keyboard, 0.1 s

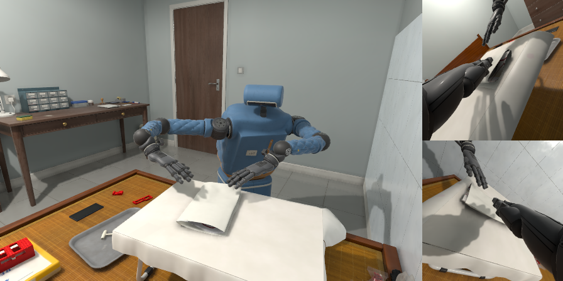R -151 422 847, 19 97 -14, 79 -24 -57, 28, tips 58 103 74, 33 143 96, 6 153 102, -22 142 100. L 156 459 861, -25 96 -13, 84 28 46, 28, tips 58 -103 74, 33 -143 96, 6 -153 101, -22 -144 97. Camera 732, 0 28 96, 100 -1 0

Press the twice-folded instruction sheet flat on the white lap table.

R> d13 f7 w14 q1 L> d9 f1 s3 e4 x1
